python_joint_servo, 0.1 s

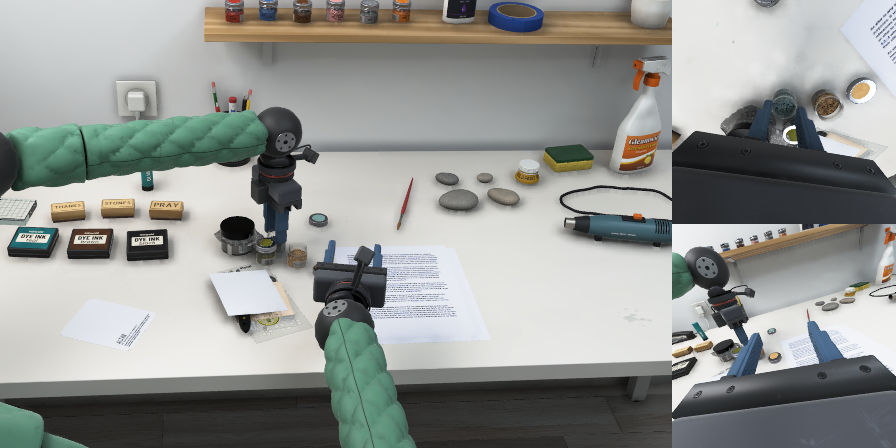R joints 51 38 -69 89 127 14 -67, 968 -88 889, 83 56 0, 56 -83 0, 64. L joints 67 15 -64 47 61 -87 8, 1035 146 793, 0 0 -100, -34 -94 0, 32. Torso joints 690. Camera -75 -838 1754, 67 51 -54, 63 -78 5
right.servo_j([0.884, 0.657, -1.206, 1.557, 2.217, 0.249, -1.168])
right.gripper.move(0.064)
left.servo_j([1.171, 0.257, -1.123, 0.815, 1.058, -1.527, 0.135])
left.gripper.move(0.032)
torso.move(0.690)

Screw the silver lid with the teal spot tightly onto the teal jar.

left.gripper.move(0.024)
